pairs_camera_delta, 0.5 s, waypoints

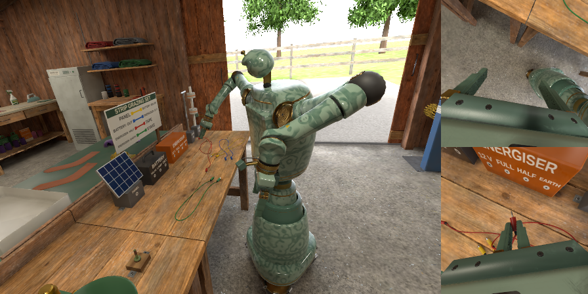R -137 -72 1592, -37 91 18, -39 -34 86, 11. L 122 178 749, -15 90 42, 8 -41 91, 110. Base. Camera 669, -9 -91 -40

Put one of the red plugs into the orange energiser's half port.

R: position x=+8 y=+20 z=+13 rotation rx=+2.2 ry=+18.5 rz=+7.6 grip=-11 | L: position x=+0 y=+0 z=+0 | base forward=+0 left=+0 turn_left=+0.0
